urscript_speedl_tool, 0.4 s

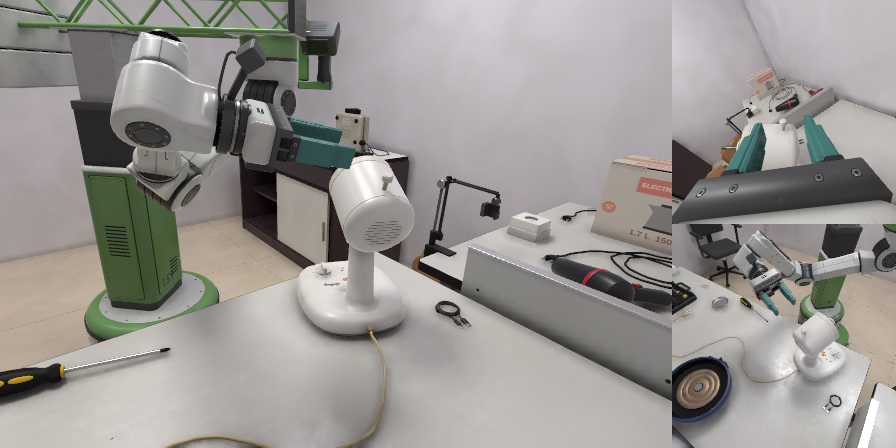R 5 91 519, 93 20 31, 26 21 -94, 53. Camera 442, 1 36 93, 100 -4 0

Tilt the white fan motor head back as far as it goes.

speedl(in_tool([0.017, -0.020, -0.055, -0.02, 0.01, -0.15]), a=5)
rq_move(1)
